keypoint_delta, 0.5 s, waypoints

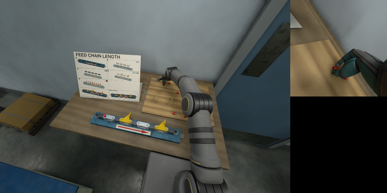R 141 623 649, 0 100 0, -4 0 100, 3, tips 13 28 105, 13 50 105, 5 37 58. Base. Head 13 50. Camera 1503, 0 77 64, 100 0 0

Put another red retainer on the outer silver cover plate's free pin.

R479474480498500504500500495t501509498i501492497m500500497
